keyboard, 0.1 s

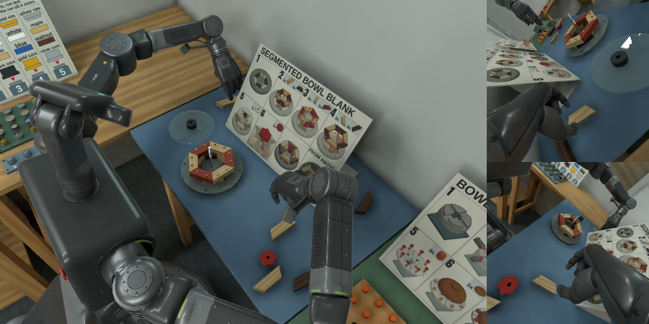R 96 803 481, 0 100 0, -62 0 78, 22, tips 15 22 124, 15 73 125, 6 44 74, -10 40 66, -21 39 59. L -60 875 983, 12 99 5, -39 0 92, 21, tips 15 -22 124, 15 -73 125, 6 -44 74, -10 -40 66, -22 -39 59. Base. Camera 931, -1 79 61, 100 1 0

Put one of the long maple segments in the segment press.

R> x1 L> f1
